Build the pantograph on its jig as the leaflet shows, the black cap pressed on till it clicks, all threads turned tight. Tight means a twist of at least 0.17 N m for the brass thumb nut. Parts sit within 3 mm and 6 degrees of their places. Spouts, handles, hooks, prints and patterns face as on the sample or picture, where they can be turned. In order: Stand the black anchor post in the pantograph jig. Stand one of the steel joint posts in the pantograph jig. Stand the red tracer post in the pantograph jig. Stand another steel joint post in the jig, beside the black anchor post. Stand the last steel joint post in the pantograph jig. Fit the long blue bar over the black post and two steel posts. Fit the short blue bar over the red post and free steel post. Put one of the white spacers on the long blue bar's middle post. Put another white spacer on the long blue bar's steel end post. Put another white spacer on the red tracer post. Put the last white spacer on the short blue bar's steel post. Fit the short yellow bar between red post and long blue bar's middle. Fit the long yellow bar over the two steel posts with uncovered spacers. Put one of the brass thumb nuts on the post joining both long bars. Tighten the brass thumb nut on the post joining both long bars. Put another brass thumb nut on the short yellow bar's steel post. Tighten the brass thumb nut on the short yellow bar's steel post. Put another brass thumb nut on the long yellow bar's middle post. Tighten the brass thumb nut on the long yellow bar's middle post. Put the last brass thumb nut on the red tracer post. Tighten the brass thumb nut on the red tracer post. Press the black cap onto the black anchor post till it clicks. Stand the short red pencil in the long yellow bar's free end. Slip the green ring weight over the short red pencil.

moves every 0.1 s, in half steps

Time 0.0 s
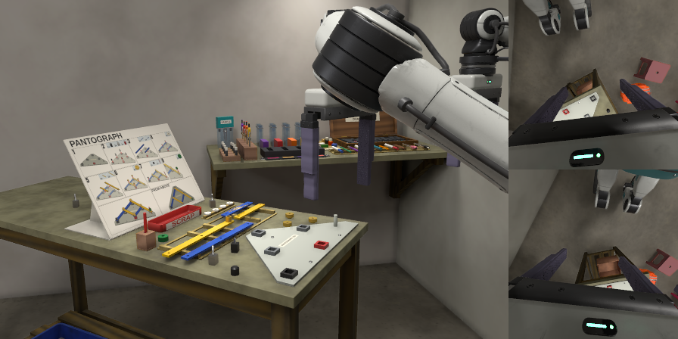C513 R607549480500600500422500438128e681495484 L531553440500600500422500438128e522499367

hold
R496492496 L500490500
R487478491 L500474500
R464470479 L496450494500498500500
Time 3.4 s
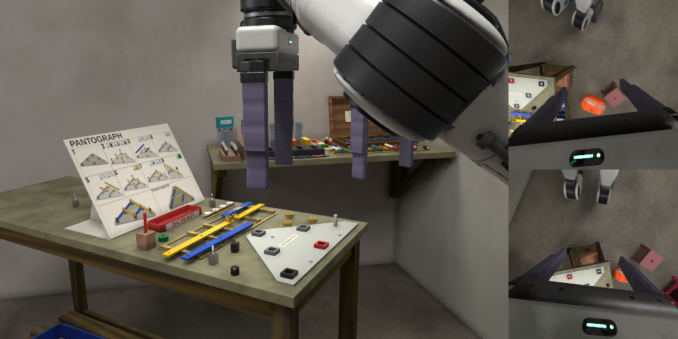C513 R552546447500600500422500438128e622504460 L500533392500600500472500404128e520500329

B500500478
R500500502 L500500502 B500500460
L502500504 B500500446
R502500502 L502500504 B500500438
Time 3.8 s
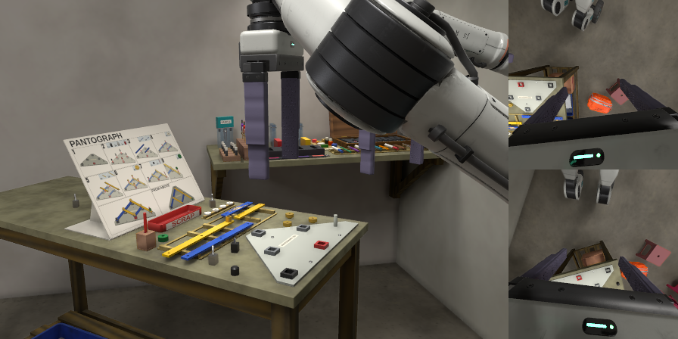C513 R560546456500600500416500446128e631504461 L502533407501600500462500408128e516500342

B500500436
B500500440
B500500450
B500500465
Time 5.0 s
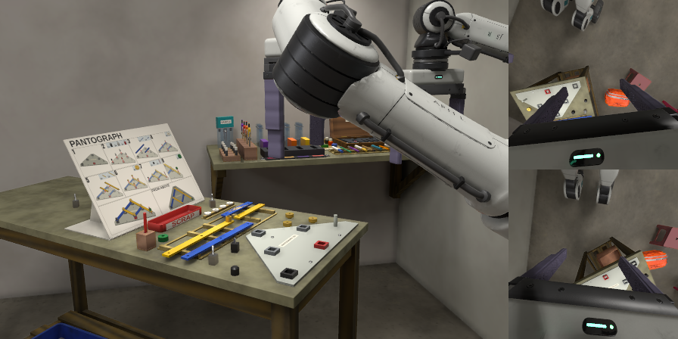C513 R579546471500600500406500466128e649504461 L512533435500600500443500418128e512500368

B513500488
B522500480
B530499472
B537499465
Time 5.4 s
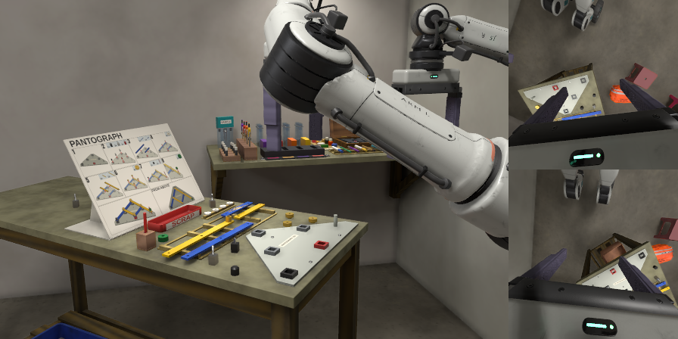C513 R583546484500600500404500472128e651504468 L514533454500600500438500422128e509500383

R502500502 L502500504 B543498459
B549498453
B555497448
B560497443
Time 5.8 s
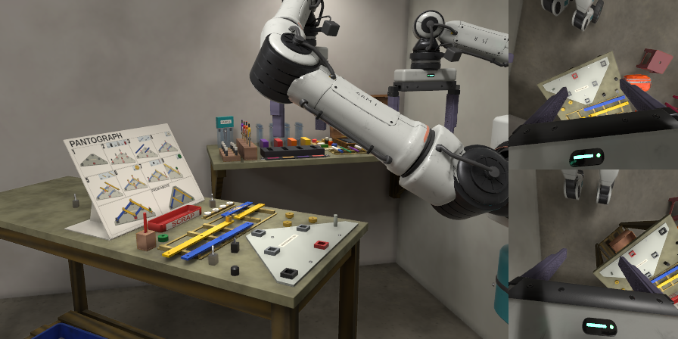C513 R592546509500600500401500484128e659504486 L519533487500600500428500430128e506500422

B564497439
B567496437
B569496435
B570495433
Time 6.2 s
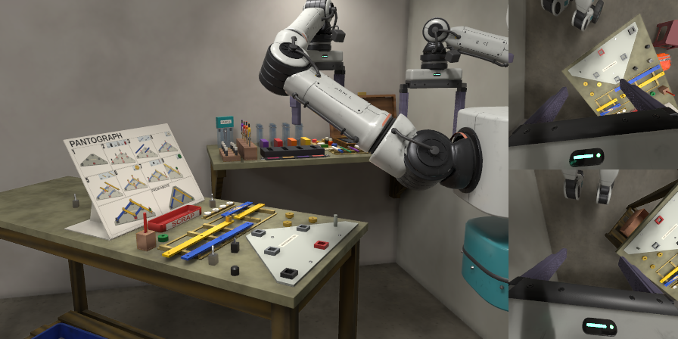C513 R614546548500600500400500506128e672504508 L539533543500600499415500448128e510500475

R502500500 B570495433
B569496434
B568496436
B565496438
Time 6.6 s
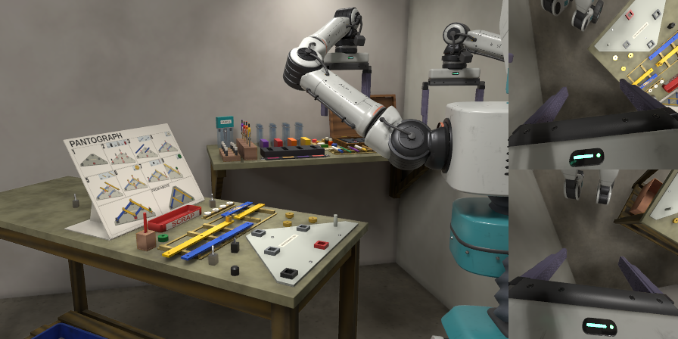C513 R642546579500600500403500526128e691504528 L567533589500600499406500466128e525500528

B562497441
B557497445
B552498451
B546498457
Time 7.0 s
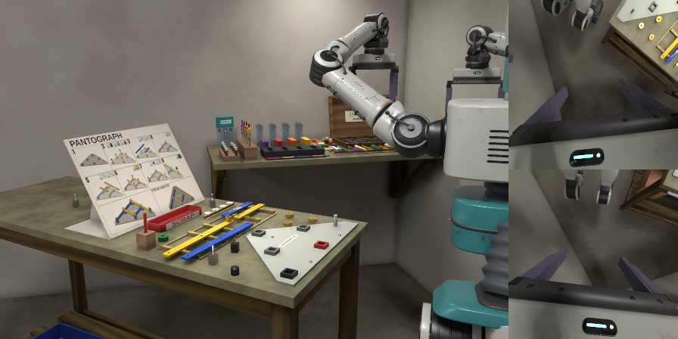C513 R668546599500600500409500541128e710504542 L596533621500600499402500481128e546500570

B540499462
R498500500 B533499469
B525499476
B517499484
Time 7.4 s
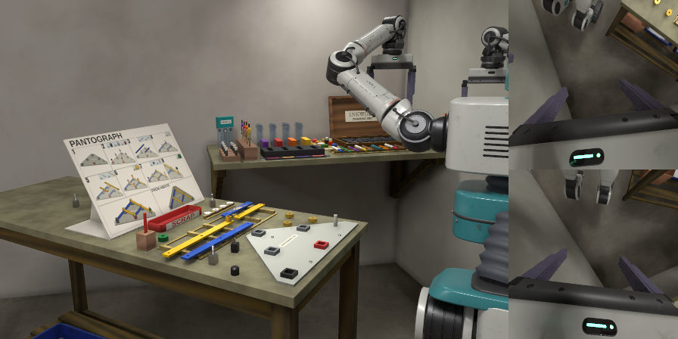C513 R684546609500600500413500549128e721504548 L614534637500600499401500490128e562500592

R498498498 L496498498 B508500492
L496500498
hold
hold
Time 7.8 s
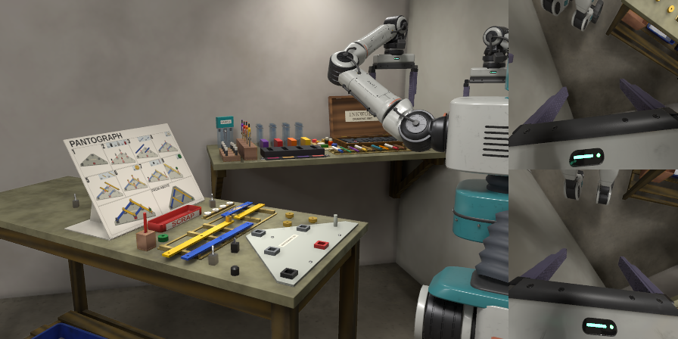C513 R685546609500600500413500550128e723504549 L615533637500600499400500491128e563500595

hold
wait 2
B501500501
B503500505
B507500510
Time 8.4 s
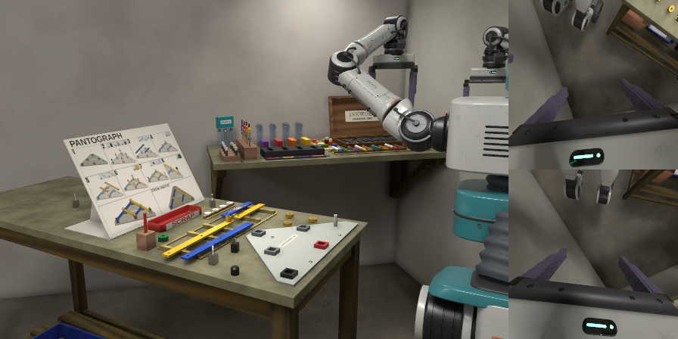C513 R685546609500600500413500549128e723504550 L615533638500600500400500490128e563500595

B511500515
B514500519
B517500524
R498500500 L498500500 B521501530
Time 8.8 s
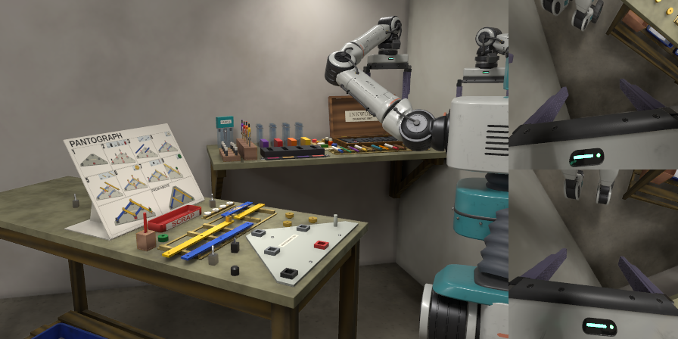C513 R682546615500600500411500545128e723504559 L610533640500600500401500486128e561500595

B525501535
B528501539
B531501543
B534502547
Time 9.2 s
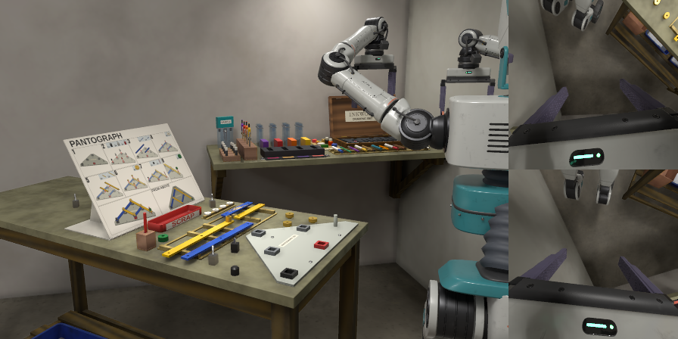C513 R674546628500600500406500535128e720504578 L600533645500600500403500475128e556500595

B537502552
B539502556
L500500498 B542502560
R498500500 B545502563
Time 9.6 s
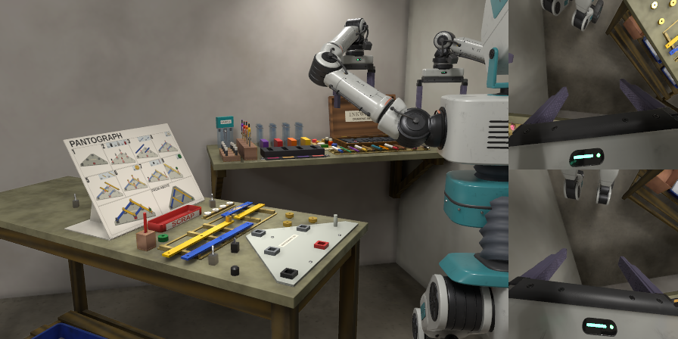C513 R660546646500600500402500519128e714504604 L585533650500600500409500459128e548500593

L498500500 B547503566
B549503569
B552504573
B554504575
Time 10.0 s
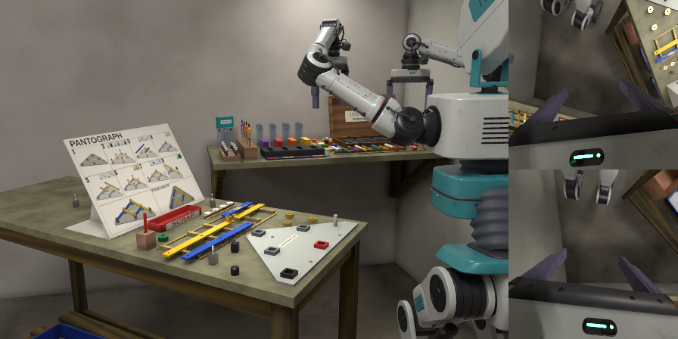C513 R636546666500600500400500496128e699504635 L561533653500600500421500439128e540500589

B555504577
B556504580
B557504582
B559505583
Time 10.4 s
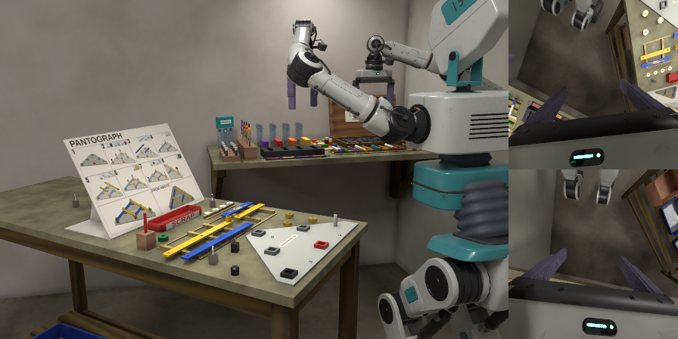C513 R606546681500600500404500472128e675504666 L537533650500600500438500422128e532500583

B560505584
B560505585
B560504585
L500500498 B561505586
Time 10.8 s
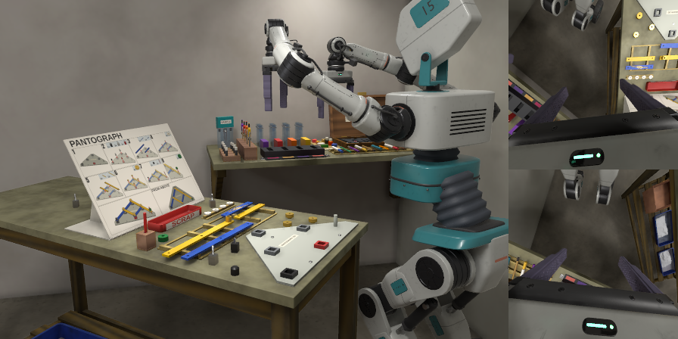C513 R571546688500600500414500448128e642504692 L513533640500600500460500408128e525500575

B561505586
B561505586
B560504585
B559504584
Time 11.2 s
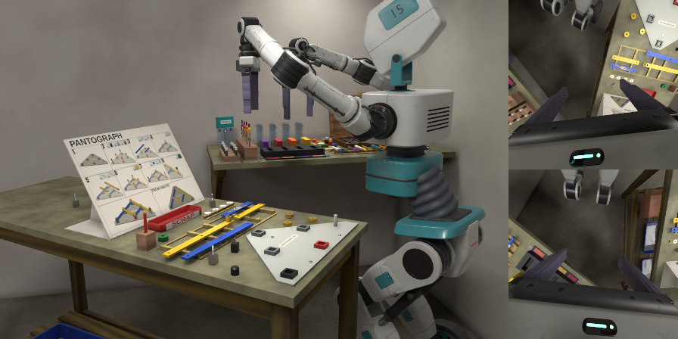C513 R536546686500600500431500428128e603504708 L491533625500600500485500401128e520500564

B559505583
B558505582
B557504580
B555504577
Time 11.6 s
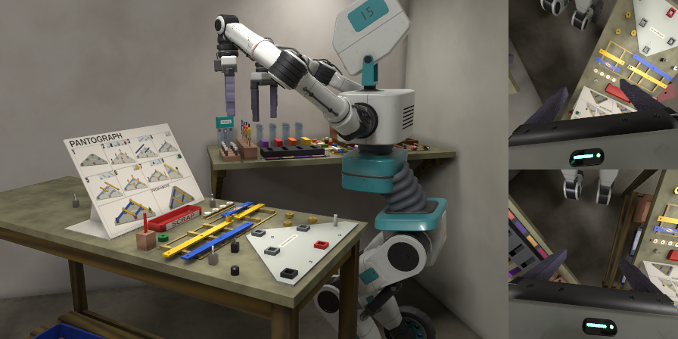C513 R503546676500600500451500413128e563504713 L475534605501600500510500401128e518500554

B553504575
B552503573
B550503570
B547503567
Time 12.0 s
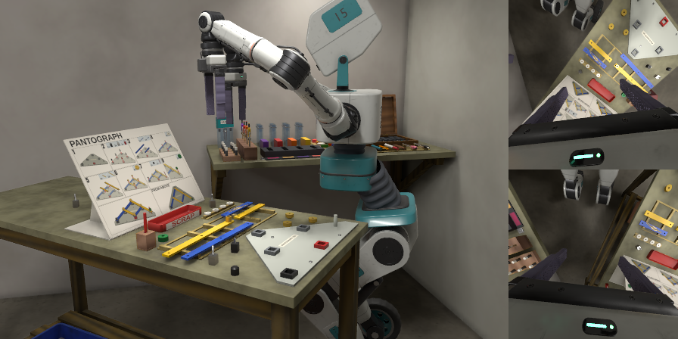C513 R477546660500600500472500404128e527504710 L466533585500600500532500405128e519500545

L500500500 B545503564
B543502561
B540502556
B537502552
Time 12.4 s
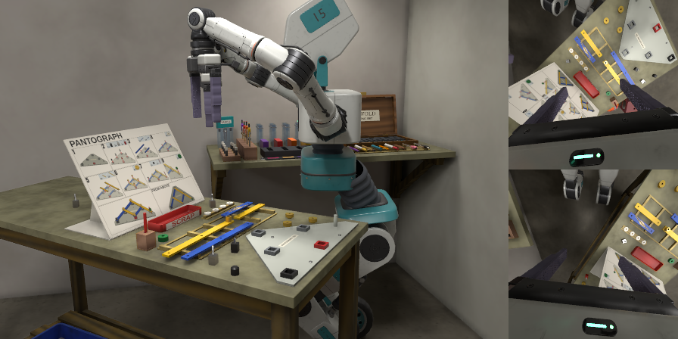C513 R460546644500600500488500401128e498504701 L462533569500600500547500412128e521500537

B534502548
L500500500 B531501544
B528501540
R500500502 B525501535
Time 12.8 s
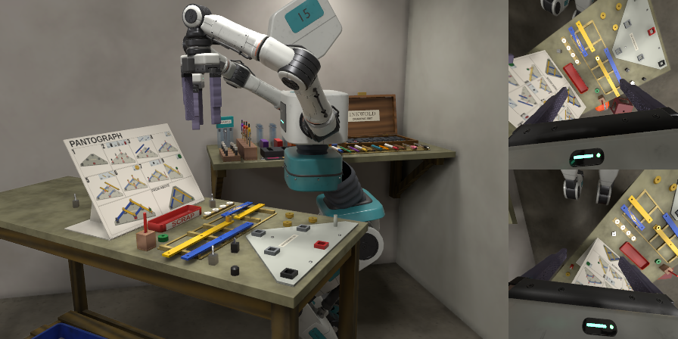C513 R447546627500600500504500400128e478504691 L460533553500600500561500420128e524500532

L500500500 B522500531
B518500526
B515500521
L500500500 B511500515
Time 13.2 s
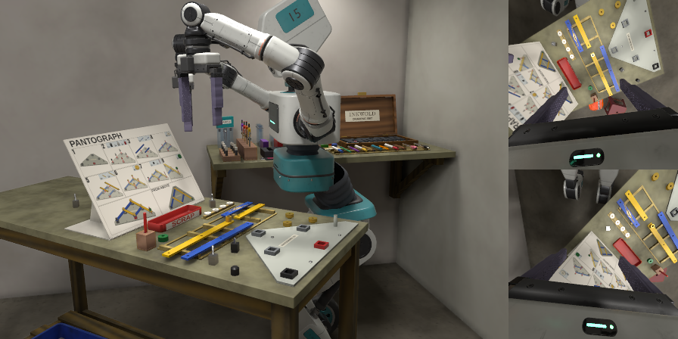C513 R441546618500600500512500401128e467504684 L461533545500600500567500426128e525500529

R500500502 L498500502 B508500510
B504500505
hold
hold
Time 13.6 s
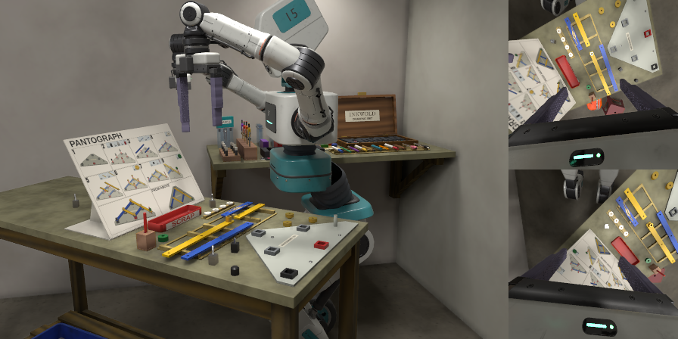C513 R440546616500600500514500401128e464504682 L460534543500600500568500427128e525500528

R500484502 L505514492500496500494
R498464506e520474494 L511532481500490500480
R498442520500502500500e528458502 L522552468500484500500
R497430540e525454516 L529568460500480500464
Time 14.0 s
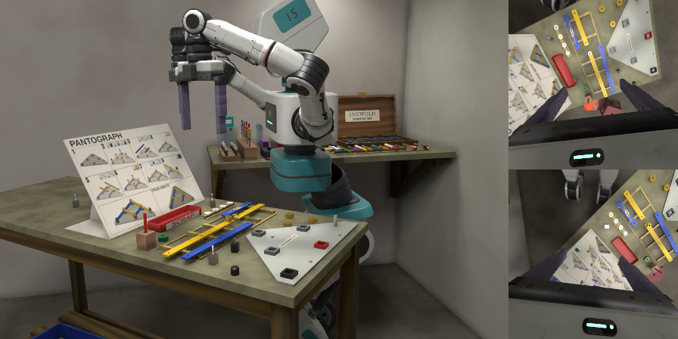C513 R440539618500600500513500401128e468499682 L463540539500600500573500432128e529505525

R493438567500504500500e512456549 L531580454500476500500
R489456587500506500500e500460580 L532586449500476500468e539578465
R488476601500508500500e500462600 L532586449500476500500
R488490603500508500500e498474602 L534586449500474500485
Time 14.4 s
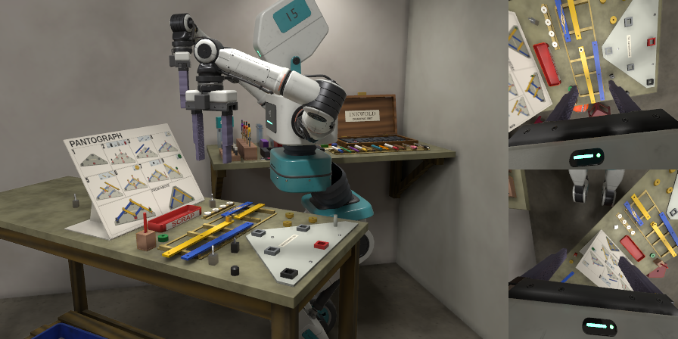C513 R438529636500600500509500400128e469490698 L470558528500600500584500446075e538521517

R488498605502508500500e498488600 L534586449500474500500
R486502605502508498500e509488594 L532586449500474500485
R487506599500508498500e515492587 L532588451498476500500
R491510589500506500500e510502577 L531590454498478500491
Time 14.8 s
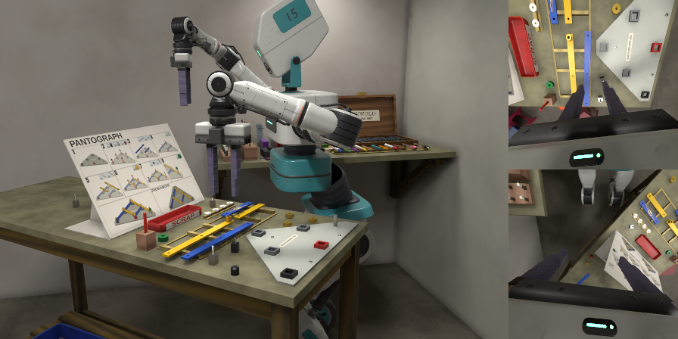C513 R435529656500600500504500400128e471487719 L476575519500600501592501462045e547537514

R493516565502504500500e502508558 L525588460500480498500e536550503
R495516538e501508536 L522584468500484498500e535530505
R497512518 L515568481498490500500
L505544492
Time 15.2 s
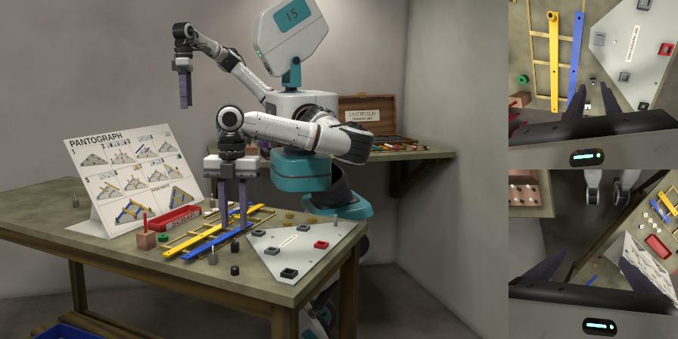C513 R434532668500600500501500400128e471489729 L482595511500600500597500475035e555546515

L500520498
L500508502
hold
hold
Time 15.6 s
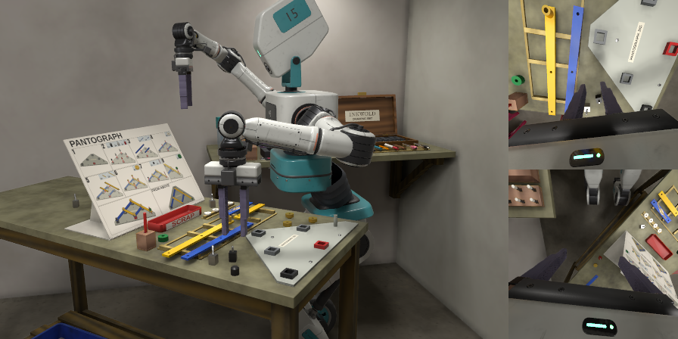C513 R434532668500600500501500400128e471489729 L482598510500600500597500475035e555546515

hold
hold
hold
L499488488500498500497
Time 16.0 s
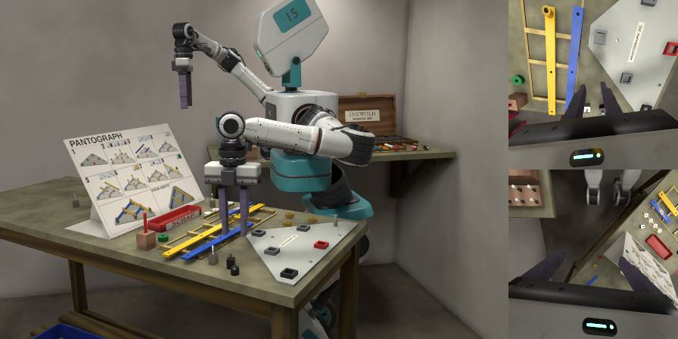C513 R434532668500600500501500400128e471489729 L482598511500600500597500475035e555546515

L498480474500494500494
L497484454502490500500
L495496438502488500500
L496510448500490500500
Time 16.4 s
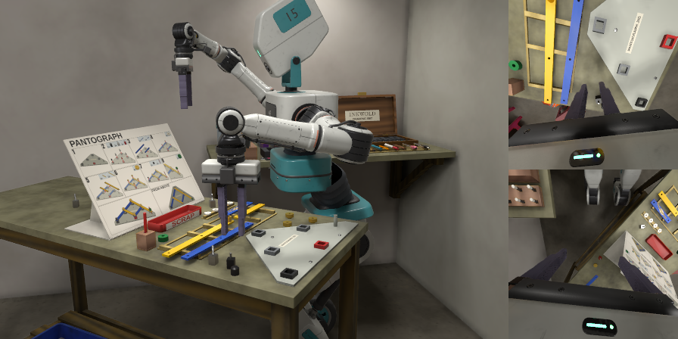C513 R434532668500600500501500400128e471489729 L481595503500600501598500480029e553544515

L498520470498494500500
L499516488
hold
hold
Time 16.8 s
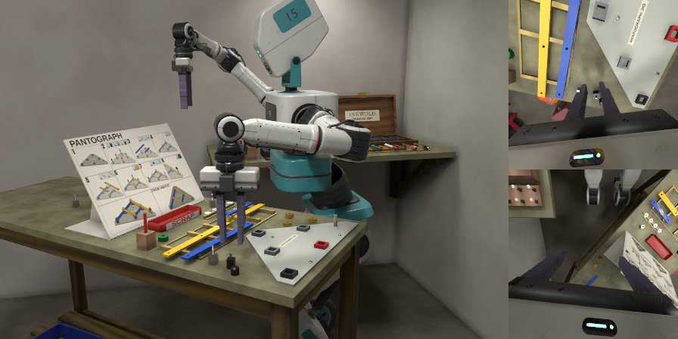C513 R434532668500600500501500400128e471489729 L481598497500600500599500484029e553544515

hold
hold
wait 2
L499490492
L499484482500498500505
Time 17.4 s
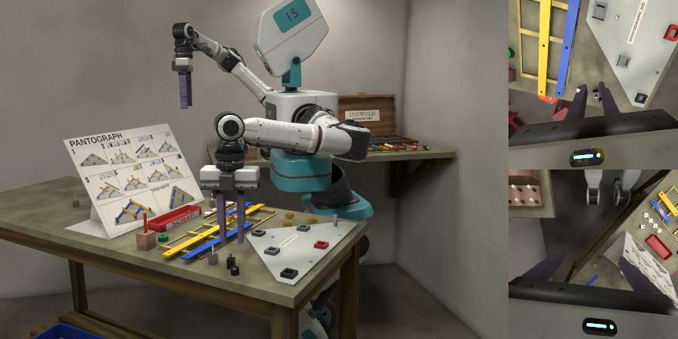C513 R434532668500600500501500400128e471489729 L481597497500600500599500484029e552543515

L497488466
L497496454500498498500
L497508462
L498516480
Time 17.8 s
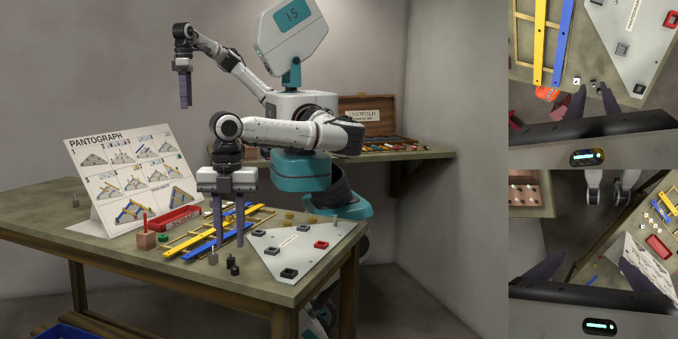C513 R434532668500600500501500400128e471489729 L480597488501600501599499486034e549541514

L501512492
hold
L500502500
hold
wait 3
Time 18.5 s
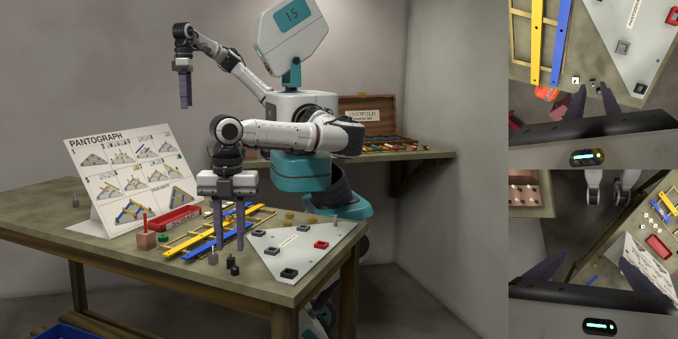C513 R434532668500600500501500400128e471489729 L480598488501600500599500486034e549541514

L500516502
L500534502498500502500
L500542500
L500536500
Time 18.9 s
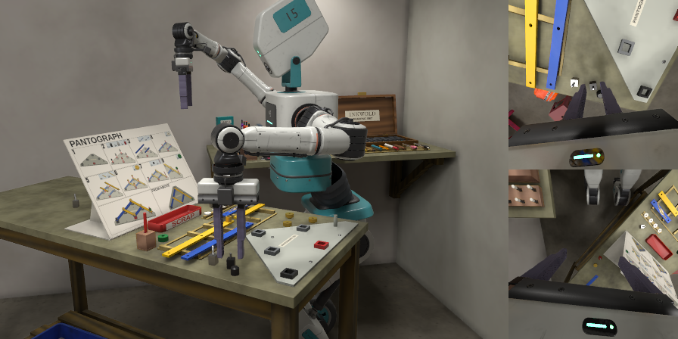C513 R434532668500600500501500400128e471489729 L480604488500600499599500486034e550542515

L498522500
hold
L500500500
L500500500500502500465
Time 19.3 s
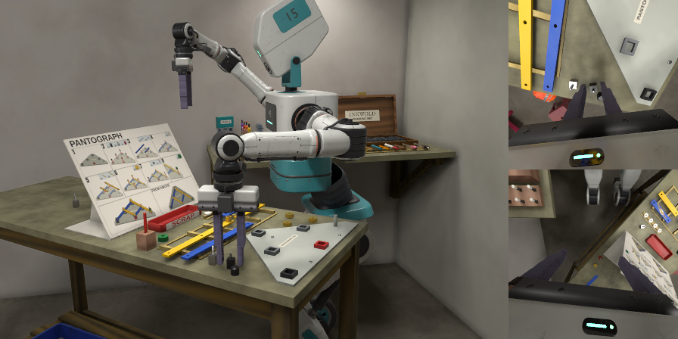C513 R434532668500600500501500400128e471489729 L480607488500600499599500486034e551542515

L500500500
hold
hold
hold
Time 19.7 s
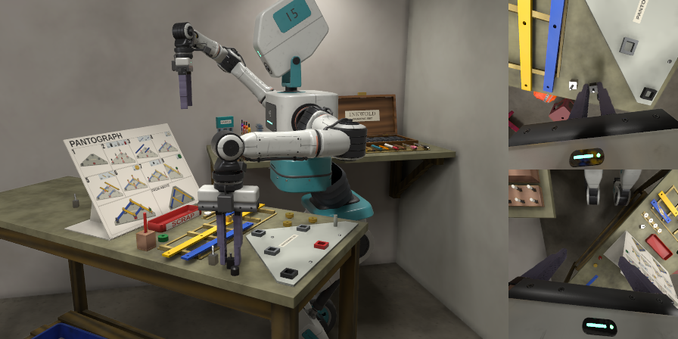C513 R434532668500600500501500400128e471489729 L480607488500600499599500485016e551542515

hold
hold
hold
L500484500
L504466498500496500500
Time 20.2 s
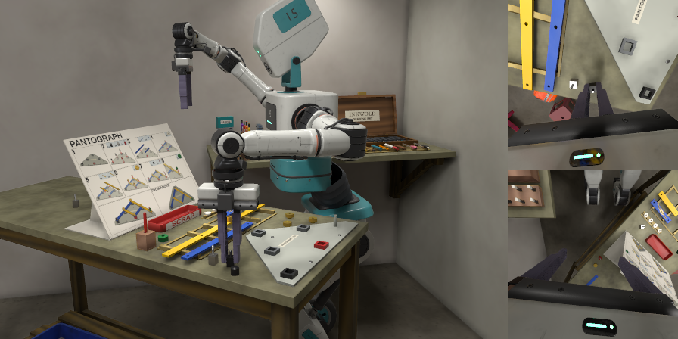C513 R434532668500600500501500400128e471489729 L480606488500600500599500485016e551542515

L519454491500478500500
L539452483500460500500
L552462476500446500500
L560480473500436498500e529528508
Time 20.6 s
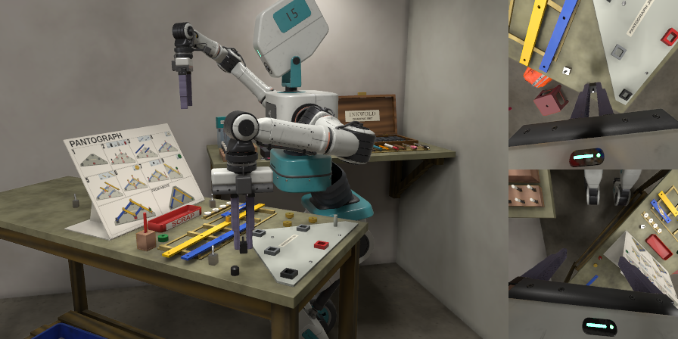C513 R434532668500600500501500400128e471489729 L489596484499600499598501518016e555545515

L564492471500432498500
L564498471500432498500
L564502471500434498500
L562506471500434500500
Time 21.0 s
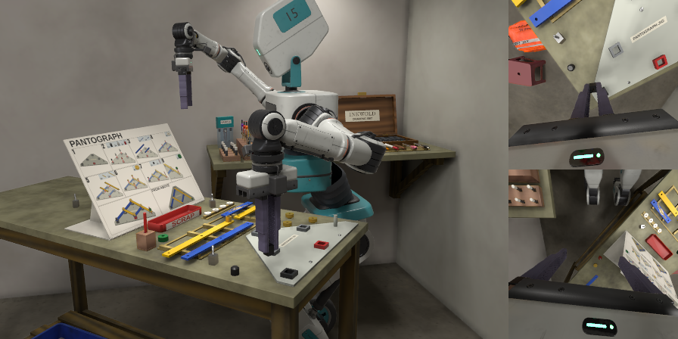C513 R434532668500600500501500400128e471489729 L503595477500600500577500564016e561551517

L558512474500438500500e533506510
L550518476500448498500e535496511
L531524486500468498500e523492506
L512526495500486500500
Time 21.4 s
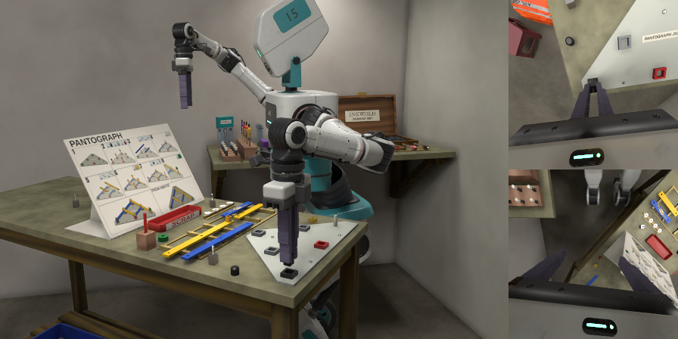C513 R434532668500600500501500400128e471489729 L512599473501600500553500585016e568551519

L502518498
hold
hold
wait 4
L500502502
